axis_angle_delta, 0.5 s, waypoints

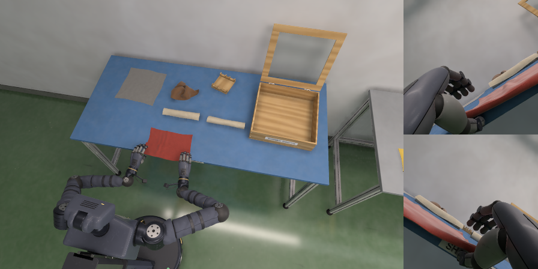R 564 -220 867, 85 12 -51, 50 7 86, 48, tips 15 15 125, 21 78 125, 4 79 125, -13 78 122, -28 81 109. L 566 33 869, 86 -12 -50, -50 7 -87, 48, tips 15 -15 124, 21 -78 125, 4 -79 125, -12 -79 122, -27 -80 110. Base. Camera -5 -507 2341, 45 12 -88, 20 -98 -4

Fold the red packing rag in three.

right position: -0.1 0.1 0.7; gripper: 4.8; thumb: 0.0 0.0 0.0; middle: 0.0 0.0 0.0; ring: 0.0 -0.1 0.0; little: 0.0 0.0 0.0
left position: -0.1 0.0 0.7; gripper: 4.8; thumb: 0.0 0.0 0.0; ring: 0.0 0.1 0.0; little: 0.0 0.0 0.0
